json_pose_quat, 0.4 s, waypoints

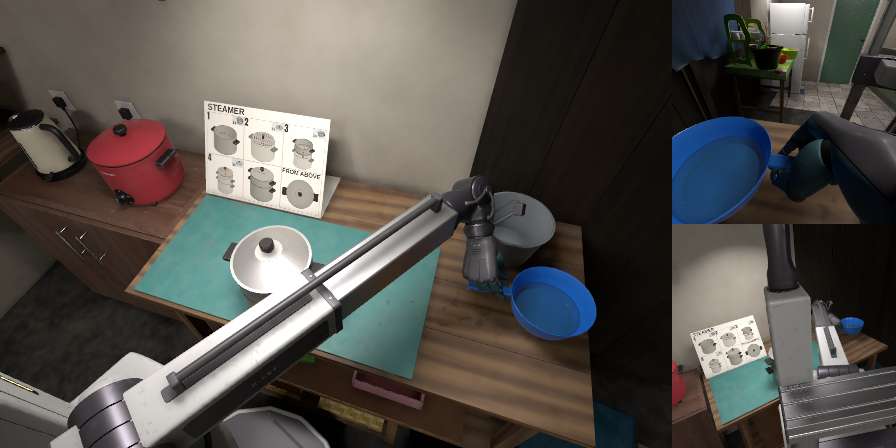R 722 -299 125, 13 -56 -82, -98 -22 0, 1, tips 15 31 121, 16 62 122, 7 32 70, -8 28 64, -16 31 56. Base. Camera 189 -327 889, 46 45 -77, 64 -76 -7
{"arm": {"position": [0.722, -0.299, 0.125], "rotation": [0.189, 0.744, -0.595, 0.238], "gripper": 0.001, "thumb": [0.015, 0.031, 0.121], "index": [0.016, 0.062, 0.122], "middle": [0.007, 0.032, 0.070], "ring": [-0.008, 0.028, 0.064], "little": [-0.016, 0.031, 0.056]}, "base": [0.000, 0.000, 0.000]}

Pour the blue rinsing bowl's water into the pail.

{"arm": {"position": [0.713, -0.308, 0.182], "rotation": [0.162, 0.820, -0.483, 0.262], "gripper": 0.000, "thumb": [0.021, 0.064, 0.105], "index": [0.022, 0.030, 0.109], "ring": [-0.008, 0.029, 0.063], "little": [-0.016, 0.031, 0.057]}}
